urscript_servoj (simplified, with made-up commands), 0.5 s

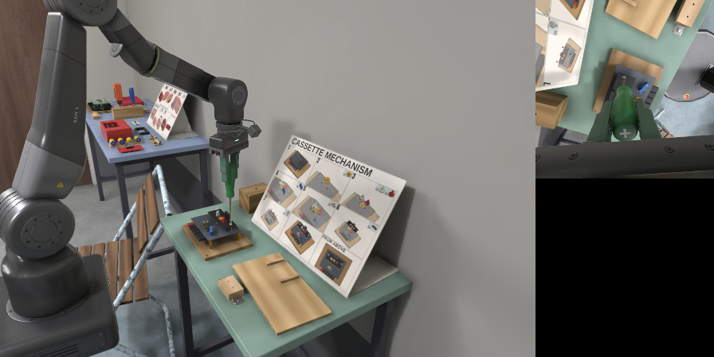R joints -20 29 87 0 65 -99, 516 96 217, -2 0 -100, -88 -48 2, 27. Torso joints 483. Camera 165 -759 607, 44 80 -40, 88 -47 2
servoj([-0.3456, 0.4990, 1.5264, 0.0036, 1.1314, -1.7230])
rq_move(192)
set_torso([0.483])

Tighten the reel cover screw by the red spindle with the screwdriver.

servoj([-0.3397, 0.5055, 1.5328, 0.0204, 1.1167, -0.9114])
rq_move(218)
